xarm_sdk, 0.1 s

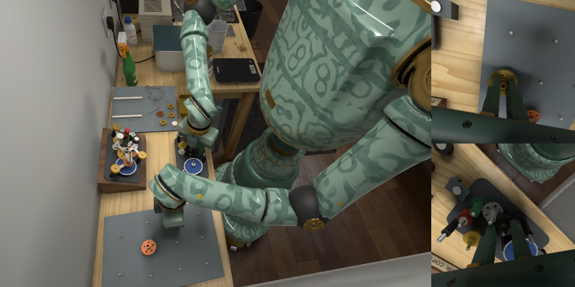R 338 -2 52, 1 1 -100, -78 62 0, 22. L 442 198 50, 1 1 -100, 9 100 1, 11. Base. Camera 449 394 731, -22 -50 -84, -97 23 12
right.set_servo_cartesian([337.7, -1.6, 52.3, 180.0, 0.6, -128.6])
right.set_gripper_position(173)
left.set_servo_cartesian([442.0, 198.4, 50.3, 179.6, 0.8, 174.7])
left.set_gripper_position(84)
base.move(0.0, 0.0, 0.0)

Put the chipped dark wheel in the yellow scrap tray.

right.set_servo_cartesian([338.1, -2.0, 51.9, 179.9, 0.6, -128.7])
left.set_servo_cartesian([441.3, 198.5, 47.2, 179.7, 0.5, 174.7])
left.set_gripper_position(1)
